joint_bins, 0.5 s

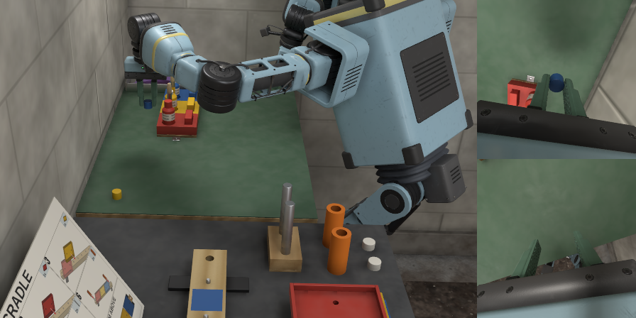R joints 120 -9 -85 111 -100 92 -95, 300 141 141, 21 15 -97, 57 -82 0, 54. L joints 127 86 -89 97 -88 102 -36, 415 556 165, -1 1 -100, 73 68 0, 23. Torso joints 409. Base. Camera -816 1535 898, 58 -64 -50, -73 -68 3

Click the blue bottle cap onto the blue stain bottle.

129 128 126 128 129 126 128 126 144 84 113 124 140 126 169 1 129 128 128 128
